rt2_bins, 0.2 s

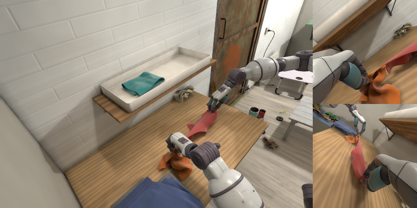R 734 -314 62, 15 11 -98, 69 70 18, 0, tips 23 62 148, 27 83 157, 5 76 156. L 883 116 114, 36 -15 -92, -78 50 -38, 0, tips 23 -50 152, 26 -72 155, 6 -66 153. Base. Camera 689 638 844, 36 -71 -61, -92 -37 -11

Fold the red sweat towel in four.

0 127 126 128 128 128 128 255 128 128 128 128 128 128 128 128 128 128 130 128 128 128 128 255 128 128 128 128 128 128 128 128 128 128 128 128
